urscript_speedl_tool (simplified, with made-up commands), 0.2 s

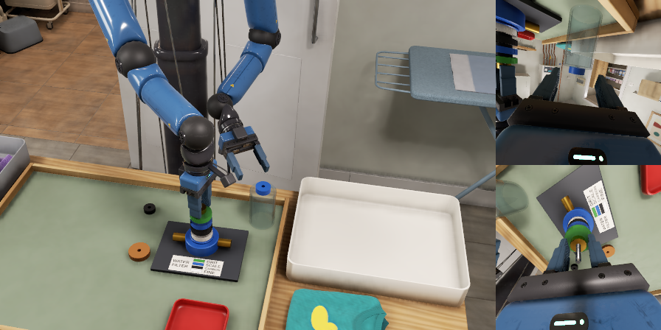R -102 976 1022, 0 100 0, -44 0 -90, 37. L 26 992 1182, 41 34 -84, 90 0 44, 68. Base. Camera 1134, 1 64 77, 100 -1 0

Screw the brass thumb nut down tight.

right: speedl(in_tool([0.001, 0.001, 0.002, 0.00, 0.00, -1.00]), a=5)
right: rq_move(156)
left: speedl(in_tool([0.000, 0.000, 0.000, 0.00, 0.00, 0.00]), a=5)
left: rq_move(71)
set_base([0.000, 0.000, 0.00])
